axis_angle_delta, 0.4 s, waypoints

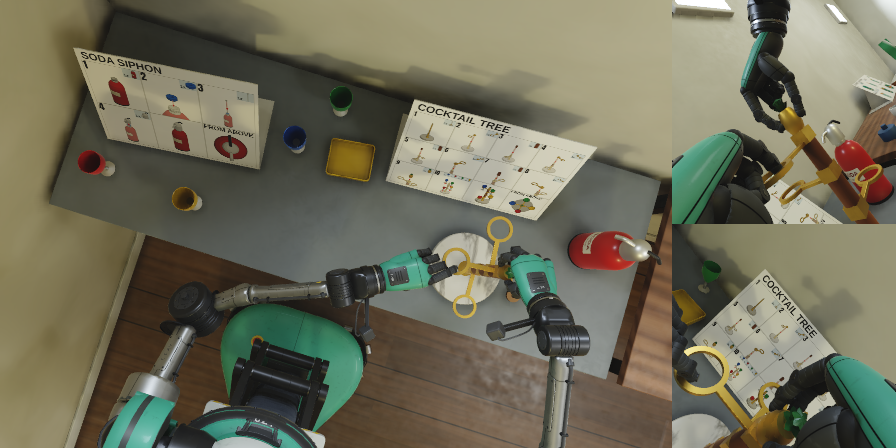R 540 -380 360, 0 0 -100, 93 36 0, 22, tips 15 27 124, 25 65 126, 5 64 126, -10 42 56, -22 42 51. L 503 -258 292, 35 -61 -71, -36 61 -71, 40, tips 15 -9 124, 15 -85 125, 7 -44 74, -10 -40 66, -21 -39 59. Base. Camera 469 -32 1414, 6 1 -100, 29 -96 1

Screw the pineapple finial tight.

right position: -0.2 -0.1 0.1; rotation: 0.00 0.00 -1.00 31.8; gripper: 0.7; thumb: 0.5 3.7 -1.6; index: -0.4 -2.1 -0.8; middle: 0.0 -1.7 -0.8; ring: 0.0 0.1 -0.1; little: 0.0 0.0 0.0
left position: 0.0 0.0 0.0; gripper: 4.0; thumb: 0.0 0.0 0.0; index: 0.0 0.0 0.0; middle: 0.0 0.1 -0.1; ring: 0.0 0.0 -0.1; little: 0.0 0.0 0.0
base: 0.0 0.0 0.0
